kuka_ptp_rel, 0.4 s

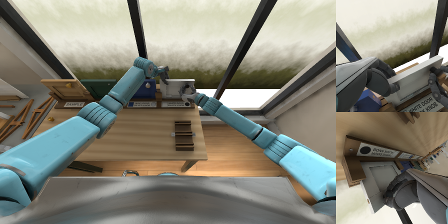R joints 36 31 -55 89 5 -16 -72, 609 -115 164, 100 0 -1, 0 89 -46, 19, tips 15 29 124, 23 63 125, 6 62 125. L joints 55 1 -36 58 28 -57 39, 646 6 171, 0 -42 -91, -100 0 0, 13, tips 16 -33 124, 24 -61 125, 6 -61 125. Torso joints 387. Base. Head 0 56. Camera 114 0 631, 56 0 -83, 0 -100 0

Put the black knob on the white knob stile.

R: PTP_REL {A1 6.58, A2 1.44, A3 -7.93, A4 3.24, A5 -0.55, A6 -13.47, A7 -4.49}
R: GRIP(23.3)
R: SET_thumb({thumb_x -2.0, thumb_y -14.1, thumb_z 3.0})
R: SET_index({index_x 1.4, index_y 9.2, index_z 2.0})
R: SET_middle({middle_x 0.1, middle_y 8.2, middle_z 2.2})
L: GRIP(0.2)
